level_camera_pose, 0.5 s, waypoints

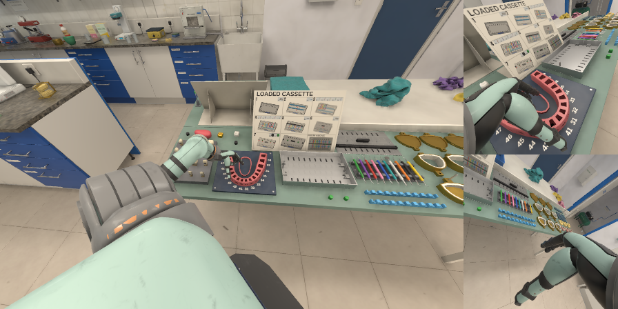R 463 389 -2, 0 100 0, 78 0 62, 81, tips 13 -10 103, 18 89 104, 3 90 105. L -10 553 422, 38 85 -37, -57 -10 -81, 60, tips 13 10 103, 13 -88 104, 5 -37 63. Base. Head 52 45. Camera 1430, -4 74 68, 100 5 0
R616597250500600500578500562081t500500500i500500500m500500500 L497638356538585463443490419060t500500500i500500500m500500500 B500500500 E500500

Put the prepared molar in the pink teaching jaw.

L441637357520597490466498406061i500499500
